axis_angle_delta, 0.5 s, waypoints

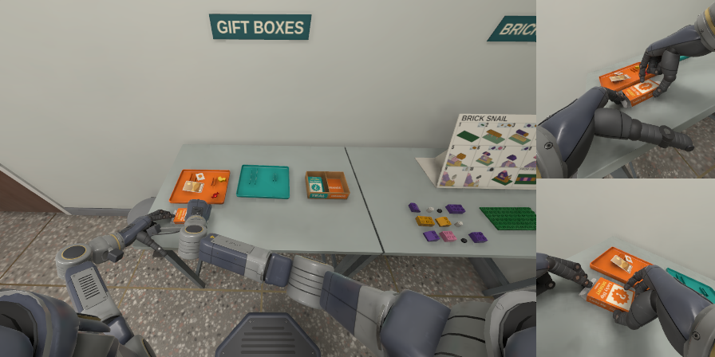R 476 278 23, 26 34 -90, 96 0 28, 29, tips 16 17 124, 16 77 126, 6 45 63, -10 43 56, -22 42 51. L 423 371 1, 21 -47 -86, -94 13 -31, 96, tips 87 23 93, 20 -106 124, 4 -106 125, -9 -37 59, -21 -38 54. Base. Head 0 49. Camera 110 2 649, 66 0 -75, 0 -100 0

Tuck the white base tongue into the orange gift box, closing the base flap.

right position: 0.0 0.0 -0.3; rotation: -0.20 0.94 -0.28 0.1; gripper: 1.5; thumb: 0.0 0.8 -0.1; index: 0.1 -1.1 -0.2; middle: 0.0 0.0 0.0; ring: 0.0 -0.1 0.1; little: 0.0 0.0 0.0
left position: 0.2 0.2 0.1; rotation: -0.46 0.01 -0.89 5.5; thumb: 0.0 0.0 0.0; index: 0.3 0.2 0.1; middle: 0.0 0.0 0.0; ring: 0.0 0.0 0.0; little: 0.0 0.0 0.0
base: 0.0 0.0 0.0
head: 0.1 0.0
